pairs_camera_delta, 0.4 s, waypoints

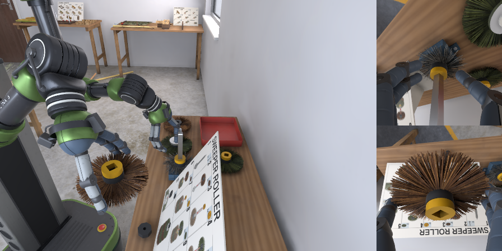R -153 99 445, 35 79 51, -1 -54 84, 126, tips 0 -76 145, 12 75 146, -12 75 146. L -69 65 800, 25 92 30, 67 -39 64, 53, tips 0 35 145, 12 -35 147, -12 -35 147. Base. Camera 601, 3 -84 -54

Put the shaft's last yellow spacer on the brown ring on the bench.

R: position x=-1 y=-1 z=+0 rotation rx=+0.3 ry=+0.0 rz=-0.2 grip=-7 thumb thumb_x=+0 thumb_y=+19 thumb_z=+6 index index_x=+0 index_y=-13 index_z=+4 middle middle_x=+0 middle_y=-17 middle_z=+5 | L: position x=+11 y=+14 z=-2 rotation rx=+0.1 ry=-3.0 rz=-1.8 grip=+3 thumb thumb_x=+0 thumb_y=+2 thumb_z=+0 index index_x=+0 index_y=-1 index_z=+0 middle middle_x=+0 middle_y=-1 middle_z=+0 | base forward=+0 left=+0 turn_left=+0.0
